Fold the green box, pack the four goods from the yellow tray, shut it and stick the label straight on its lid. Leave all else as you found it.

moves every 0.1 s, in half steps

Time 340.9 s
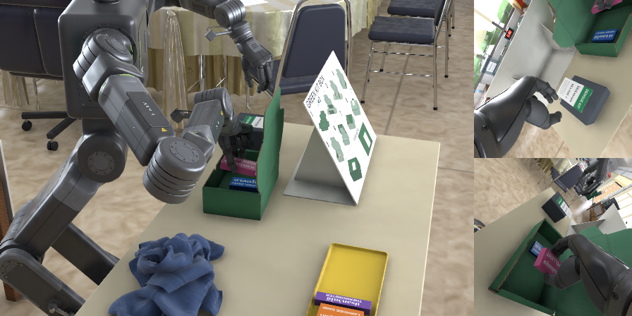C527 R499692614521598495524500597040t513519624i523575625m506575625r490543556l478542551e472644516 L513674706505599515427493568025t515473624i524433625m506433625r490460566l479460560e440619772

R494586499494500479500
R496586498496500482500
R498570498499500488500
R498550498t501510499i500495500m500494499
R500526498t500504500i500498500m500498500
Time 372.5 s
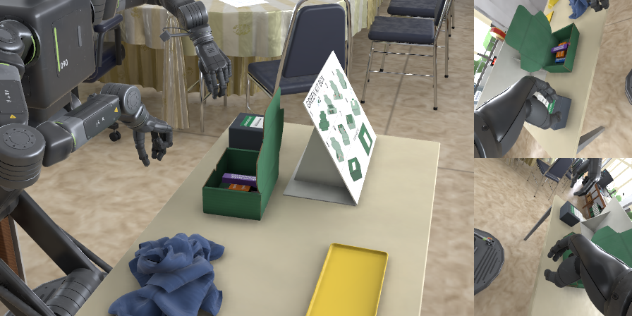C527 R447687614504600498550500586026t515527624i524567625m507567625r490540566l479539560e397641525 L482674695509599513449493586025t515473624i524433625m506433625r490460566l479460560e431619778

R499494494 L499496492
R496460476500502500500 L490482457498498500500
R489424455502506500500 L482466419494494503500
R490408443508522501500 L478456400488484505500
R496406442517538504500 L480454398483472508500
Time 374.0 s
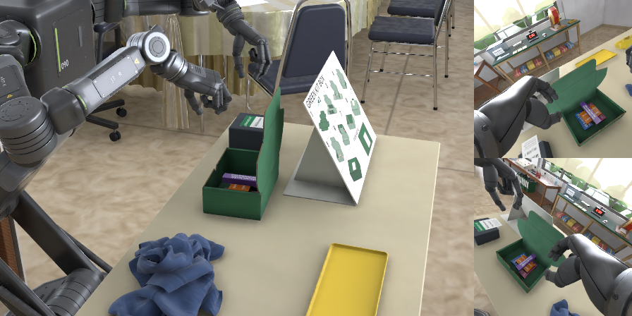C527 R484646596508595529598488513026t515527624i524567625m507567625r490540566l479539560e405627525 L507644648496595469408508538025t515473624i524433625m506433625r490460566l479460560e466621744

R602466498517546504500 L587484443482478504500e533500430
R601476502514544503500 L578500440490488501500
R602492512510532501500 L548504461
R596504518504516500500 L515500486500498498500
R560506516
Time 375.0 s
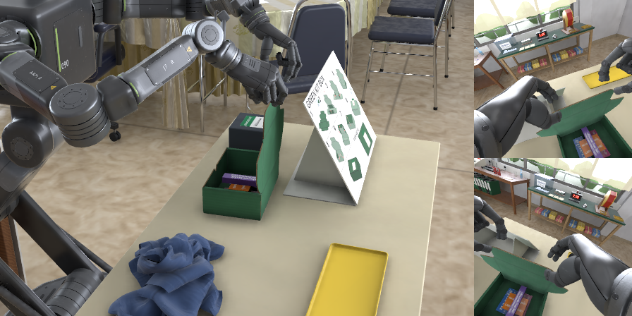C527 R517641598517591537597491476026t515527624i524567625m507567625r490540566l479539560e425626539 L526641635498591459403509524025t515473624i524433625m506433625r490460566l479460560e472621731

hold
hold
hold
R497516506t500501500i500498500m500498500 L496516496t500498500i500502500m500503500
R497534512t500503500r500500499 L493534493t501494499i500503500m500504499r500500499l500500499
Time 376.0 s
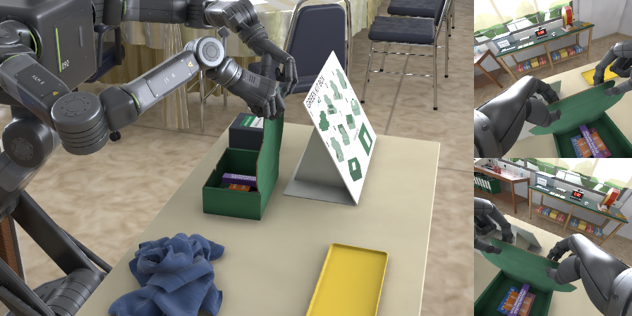C527 R517651601517591538597491476014t515533624i523561626m507561625r490540566l478539559e425630540 L525651633498591459403509524014t515469624i524439625m506439625r490460565l478461559e471626730

Rt500503501i500494500m500495500 Lt500496500i500505500m500505500
Rt500504500i500495500m500495500 L498498500t500495500i500505500m500505500
Rt500505500i500494500m500495500 Li500505500m500505500
R498498500t500506500i500494500m500495500 Lt500496500i500505500m500505500
Rt500505500m500496500 Lt500495500i500504500
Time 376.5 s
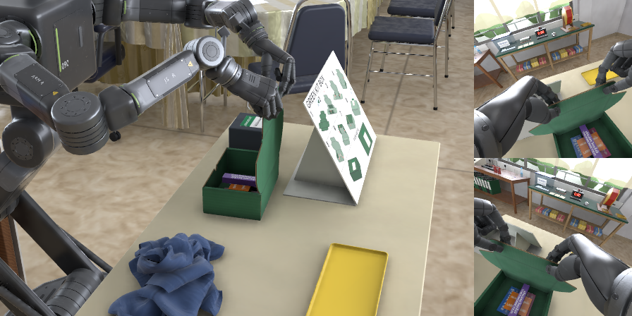C527 R517651601517591538597491476001t515538625i524553626m507553626r490540566l479539560e425630540 L525651633498591459403509524001t515463625i524447626m506447626r490460566l478461559e471626730

Rt501510496i498494497m499496497r500500499 Lt501489496i499505498m499505497r500500499
R496500500500500498500t503525488i496487494m499489493r500500497l500500498 L498498500500500498500t503474488i497512494m499511493r500500497l501499498
R490500501496500484500t505537479i494481490m498483489l501500497 L490500503497500486500t505462478i495518490m498518488
R480500504493500471500t505538478i495479489m498482489r500500497 L482500506493500471500t505462478i495519490r500500497l501499497
R474502505490500463500i494478489m497482489r500500497l501501497 L475502507490500463500i494520490m497519488r500500497
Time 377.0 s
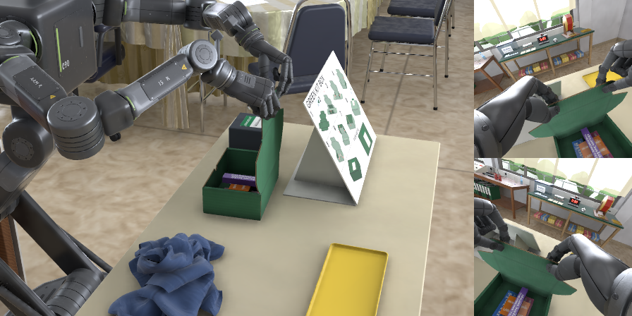C527 R516651601527589536595481476000t516540624i525552626m507552625r490540563l479539557e422633538 L523651633507590457405519524000t516460624i523448625m507449625r490460563l479460557e470629733

R475502507490500463500r500500497 L475502507490500463500r500500497l500500498e479530532
R476504504490500463500r500500497l500500498 L477504506490500463500r500500497l500500498e479532528
R478506504492500463500i495477488r500500497l500500498 L479506506492500463500i494521489r500500497l500500498
R474508505492500463500 L475508507492500463500
R472510505492500463500r500501498l500501498 L473508507490500463500t504464480i494522489r500499497l500499498
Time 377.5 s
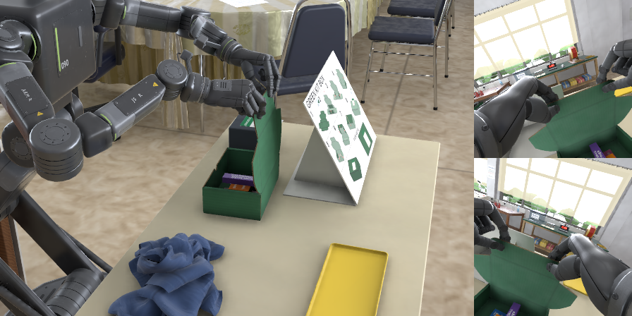C527 R510652603556578529583448479000t516541623i523553626m507552625r490540559l479540553e412644534 L518652634536578449417552520000t516459623i525447626m506449625r491460559l479460554e464639741

R472512505490500463500 L473510507490500463500
R475514507490500463500e462552504 L475514507490500463500
R476516504490500463500t504535480r499501499l500501499 L479516506492498463500t504465480i494523488r499499499l500499499e465556510
R480520504492500463500 L481520506492498463500e462556506
R482528504492502463500 L482528504490500463500e458560502
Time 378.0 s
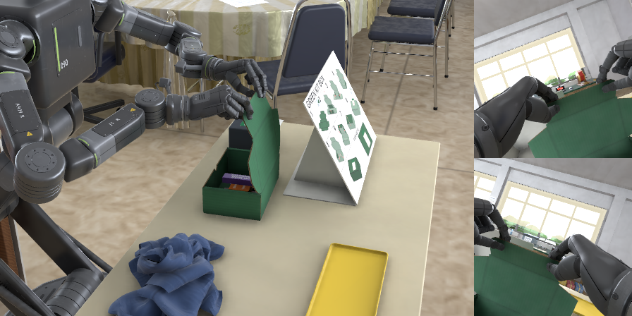C527 R505654604579557523561422485000t516542623i523554626m507552625r490542557l478542552e402657536 L513654636560557444439578515000t517459623i525446626m506449625r490459557l478458552e455653744

R484534504490502465500t502527486i496481491m498486492r500501499 L484534504490500465500t502473486i495518491m498515491r500499499
R486536503491500471500t501510497i499493498m499495498r501500500 L484536504493500471500t500490497i498506498m499505498r501500500
R488536503494500477500t500499500i500501500m499500500 L488536503496500476500t500501500i501499500m499500500
R490530503t500499500i500502500m499501500r500499501 L490530501t501501500i502498500m499500500r500501500
R492524503t500501499i500500499m500498499 L490522501i501500500m500502499
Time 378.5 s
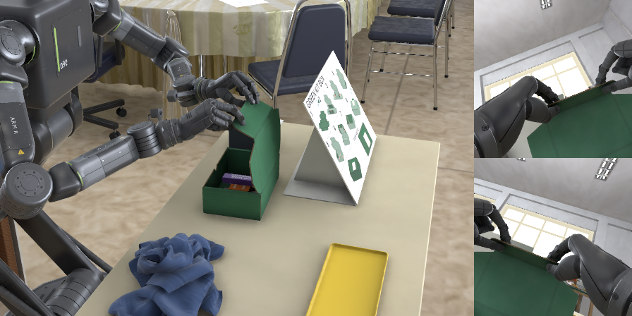C527 R500660605591537520540409490001t516540624i524556627m507555626r491541557l478542551e392670542 L508660637571538440460591510001t516461624i524445626m506445626r491459556l478458551e446665744

R490516503500500504500t500500499i499500500m500498499 L490516501500500504500i501500500m500502499
R490516501501500506500t500497500i499503500m500501499 L490518503503498506500t500503500i500497500m500499499
R490520501503500510500t500490500i500510499m500508498r500500502l501498502 L490520503503498510500t499510500i500488500m500491498r500501502l501502502
R492526501503500514500t500490501m499509499r500498503l500499503 L492524501503500514500t499511501i499490499m500491498r500501506l500501503
R498528502506500523500t499494501i501505499m499507499r500499506l500498506 L498528500504500522500t499506501i499495499m500493498r500501505l500502506
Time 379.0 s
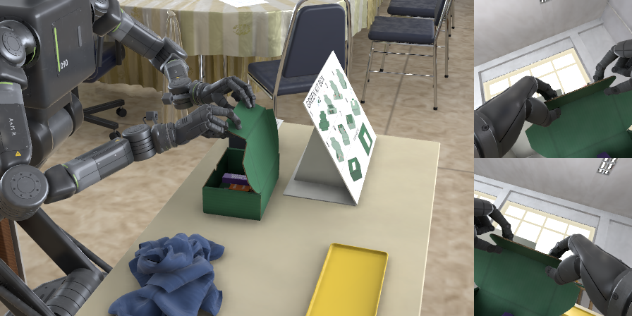C527 R497664606588542521545411489017t516532624i523564626m507564625r490540559l479540553e390670541 L505664637569543441454588511018t516469624i524436626m506436625r490460559l479460553e444665745

R504532500507500531500 L504532500507500531500i499501500m500497499
R512530497508500535500l501499504e527472485 L512528499510500537500t499499500r500500502l501501504e526472499
R517522492508500535500i500497499m499497499r500500502e532464481 L518522496510500535500i500504500m500502500r500500503e532464499
R512484479507500527500i500496500r500500502e525452469 L519484510507502527500i500504499m500503500r500500503
R500446464508498519500m500497501r500500502l500500501e511436455 L517448530502504522500m500503501r500500504l500500501
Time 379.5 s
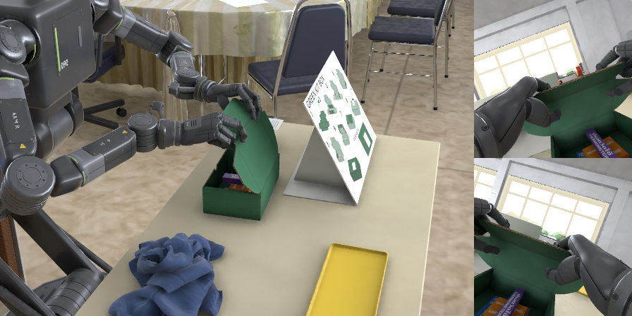C527 R499670604573563525568428483020t515530624i524565625m505565624r490540565l479539559e395663537 L508670638553564445432571516020t515470624i524436626m507434624r490460564l479461559e450658746

R494436444513494527500i499497500 L521436552499506530500i500503499m500503501r500499502
R497450430522490540500t500499500i499499499m501499501 L529450565498510544500t500501500i500501499m500501501
R511476427529488545500i500501500 L542474562495510553500i500499500
R525498431531490547500t500498500i500503500m500502500 L553496549494508555500t500502500i500496500m500498500
R534510442529494543500 L556512537493506551500e519418510
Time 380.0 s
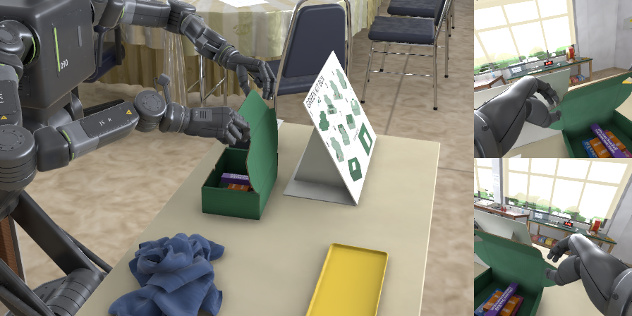C527 R500662588547577544588459478020t515529624i524564625m506564625r490540566l479539560e394639523 L516661652522577440411541521019t515471624i524437625m507436626r490460566l479461559e453635758

R535512450526496538500e523432490 L553516529494504545500e524428496
R534516454524496534500t500498500i500502500m500502500 L551516527494504543500t500502500i500498500m500498500e523446488
R532514455523498532500e529470505 L547514525494504541500e522470480
R530516459521498532500e529500513 L547514525494502537500e520494476
R523512470519496526500e528512515 L534512519495502531500e516512476
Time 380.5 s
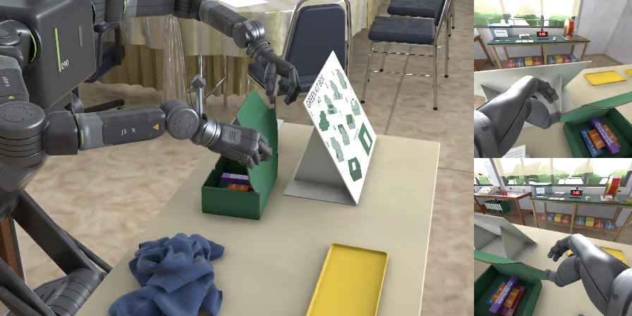C527 R509666576521576561597493475025t515527624i524567625m506567625r490540566l479539560e401629523 L529666659491576436403507523025t515473624i524433625m507433625r490460566l479461559e459624755

R511506485 L515506509498502516500
L500500502
R494496503500500500500 L496498500500500500500
L496496500
hold
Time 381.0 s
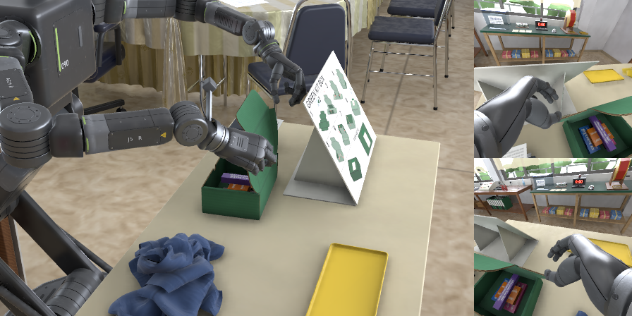C527 R510667574516574565597500477026t515527624i524567625m506567625r490540566l479539560e403630524 L531667660484574435403500523025t515473624i524433625m507433625r490460566l479461559e460626753

hold
hold
hold
L496498500
hold
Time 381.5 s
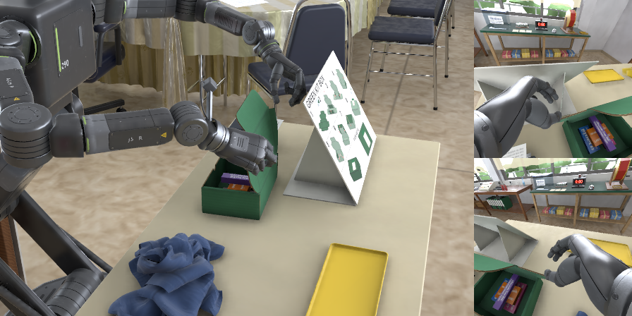C527 R510667574516574565597500476026t515527624i524567625m506567625r490540566l479539560e403630524 L531667660484574435403500523025t515473624i524433625m507433625r490460566l479461559e460626753

hold
L498498500
R498496500 L496496498
R487470515491502489500 L481470492505498485500
R474438537479504474500 L460438482509496469500
R457426551472506467500 L437424476508494459500
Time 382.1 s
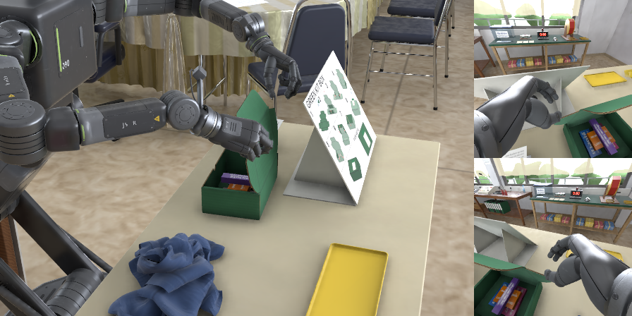C527 R507659579526578557596486475026t515527624i524567625m506567625r490540566l479539560e401627523 L526659657496578438403513522025t515473624i524433625m507433625r490460566l479461559e458622756

R445434556472506467500 L425434475508494459500
R442444562474506466500 L421446474510494457500
R441454568472506465500 L418452466509494455500
R452466579470506463500 L423466452509494455500
R477484593470506463500 L440484428509494453500
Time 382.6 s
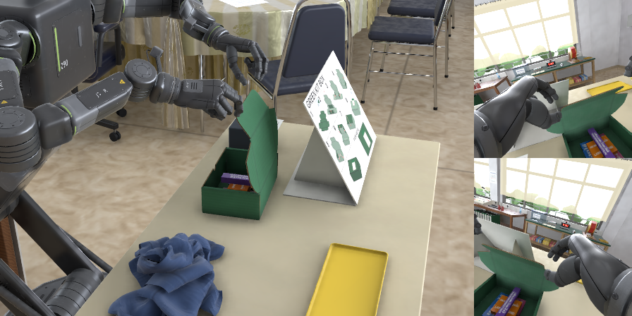C527 R495648594551578537586454477026t515527624i524567625m506567625r490540566l479539560e397631522 L509647650528578444413545519025t515473624i524433625m507433625r490460566l479461559e456626758

R498498581477506470500 L462498427508494461500e543540433
R504502544488504483500 L486500457504498479500e524522459
L497498488e507504487
R498498502
hold
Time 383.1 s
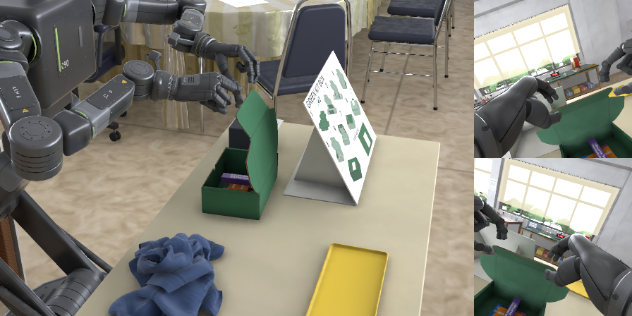C527 R496647604563573527578441480026t515527624i524567625m506567625r490540566l479539560e406638528 L504647640543574448422559519025t515473624i524433625m507433625r490460566l479461559e461632749

R504502502t500502500m500499500 L502504498t500499500i500499500m500501500
R516518502500498502500t501509498i500496499m500496498r500501499l500500499 L513520491500500502500t501493499i499502500m500504499r500500499l500500499
R526530503500498504500t500505500i500496500m500495500r500501500l501500500 L523532486t500498500i500501500m500502500r499500500l501500500
R530534503500500504500i500496500l500500501e515508513 L524536483500500504500t500497500i500504500m500503500l500500501
R524526504t500503499i500499500m500499500l501500500 L519528486t500499500i501500500m500501500l500500501
